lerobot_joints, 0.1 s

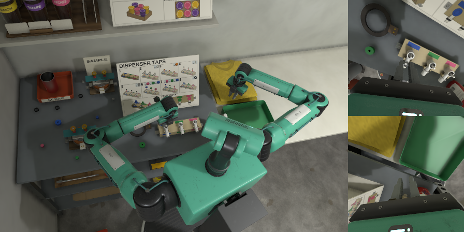R joints 68 85 -75 116 -94 85 -77, 451 -479 167, -1 0 -100, -95 -30 0, 17. L joints 71 13 -84 106 -112 94 90, 475 -55 123, 7 -2 -100, 0 -100 2, 13. Torso joints 727. Base. Camera -152 389 1453, 42 -33 -85, -48 -87 10
{"right_j1.pos": 68.2, "right_j2.pos": 85.2, "right_j3.pos": -74.8, "right_j4.pos": 115.7, "right_j5.pos": -94.2, "right_j6.pos": 84.9, "right_j7.pos": -76.9, "right_grip.pos": 15, "left_j1.pos": 70.8, "left_j2.pos": 13.1, "left_j3.pos": -84.4, "left_j4.pos": 105.8, "left_j5.pos": -112.1, "left_j6.pos": 94.5, "left_j7.pos": 90.5, "left_grip.pos": 12, "t1.pos": 726.8, "forward.pos": 0.0, "left.pos": 0.0, "turn_left.pos": 0.0}

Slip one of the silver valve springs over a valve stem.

{"right_j1.pos": 68.2, "right_j2.pos": 85.2, "right_j3.pos": -74.8, "right_j4.pos": 115.7, "right_j5.pos": -94.2, "right_j6.pos": 85.0, "right_j7.pos": -76.8, "right_grip.pos": 15, "left_j1.pos": 70.7, "left_j2.pos": 11.1, "left_j3.pos": -85.0, "left_j4.pos": 104.3, "left_j5.pos": -113.3, "left_j6.pos": 94.0, "left_j7.pos": 90.8, "left_grip.pos": 9, "t1.pos": 726.8, "forward.pos": 0.0, "left.pos": 0.0, "turn_left.pos": 0.0}
